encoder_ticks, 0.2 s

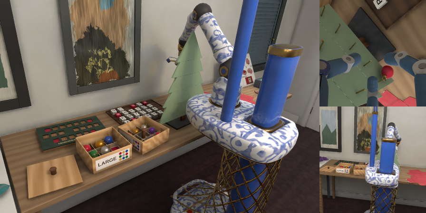R joints 3 41 -21 94 24 73 39, 465 -76 234, -29 30 -91, 24 -90 -38, 41, tips 0 -29 146, 25 14 146, -25 14 146. Torso joints 596. Base. Camera -538 944 707, 69 -59 -43, -63 -78 6
2080,2510,1812,3116,2326,2879,2488,41,0,-29,146,25,14,146,-25,14,146,596,0,0,2048

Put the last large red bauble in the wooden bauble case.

2156,2554,1825,3123,2310,2837,2345,41,0,-29,146,25,14,146,-25,14,147,596,0,0,2048
